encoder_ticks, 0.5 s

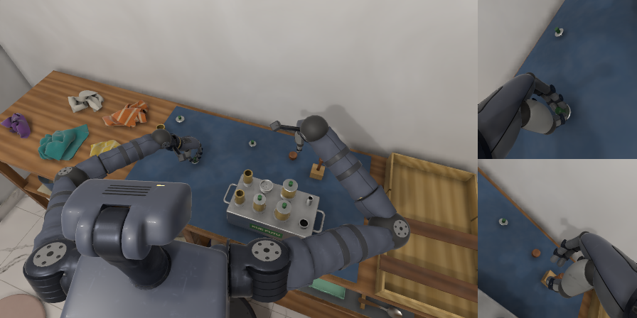R joints 62 73 -42 116 64 -87 45, 511 -370 269, 0 0 -100, 99 -17 0, 25, tips 14 27 124, 24 67 125, 7 66 125, -10 41 66, -22 39 59. L joints 70 25 -83 78 70 -47 4, 617 24 49, 0 0 -100, -64 77 0, 6, tips 16 -36 124, 24 -55 125, 7 -58 125, -10 -40 63, -21 -40 57. Torso joints 705. Base. Camera -105 -173 1029, 59 1 -81, 0 -100 -1
2749,2878,1572,3372,2777,1060,2564,25,14,27,124,24,67,125,7,66,125,-10,41,66,-22,39,59,2841,2333,1101,2937,2844,1509,2092,6,16,-36,124,24,-55,125,7,-58,125,-10,-40,63,-21,-40,57,705,0,0,2048

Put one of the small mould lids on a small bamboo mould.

2747,2879,1571,3373,2777,1062,2565,25,15,27,125,24,67,125,7,67,125,-10,41,66,-22,39,58,2914,2342,1112,3100,2824,1411,2224,0,16,-44,122,23,-51,125,6,-53,123,-10,-40,58,-20,-41,54,706,0,0,2048
